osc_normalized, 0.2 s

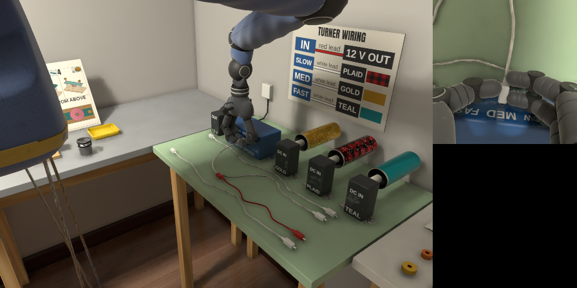R 765 111 50, -1 0 -100, -3 100 0, 5, tips 0 -16 158, 15 10 159, -15 13 159. Base. Camera 54 -701 586, 54 71 -45, 79 -61 -2

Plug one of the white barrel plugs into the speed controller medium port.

[0.026, -0.002, -0.003, 0.000, 0.000, 0.000, 1.00, 0.000, 0.000, 0.000, 0.000, 0.000, 0.000, 0.000, 0.000, 0.000, 0.000, 0.000, 0.000]
